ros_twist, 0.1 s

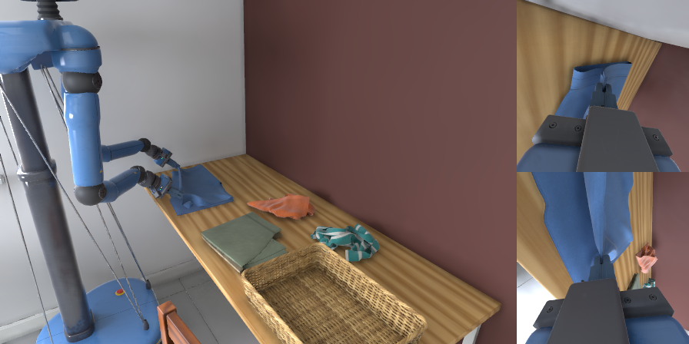R 405 -24 63, 78 0 -62, 62 -7 78, 4. L 502 345 53, 73 0 -68, 68 6 73, 4. Base. Camera 18 -1488 805, 44 81 -39, 88 -48 0

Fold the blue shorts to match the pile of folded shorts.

right_twist: {linear: {x: -0.017, y: -0.004, z: -0.032}, angular: {x: 0.02, y: -0.02, z: 0.00}}
right_gripper: {position: 0.001}
left_twist: {linear: {x: -0.009, y: -0.001, z: -0.015}, angular: {x: -0.01, y: -0.02, z: 0.04}}
left_gripper: {position: 0.001}
cmd_vel: {linear: {x: 0.000, y: 0.000}, angular: {z: 0.00}}
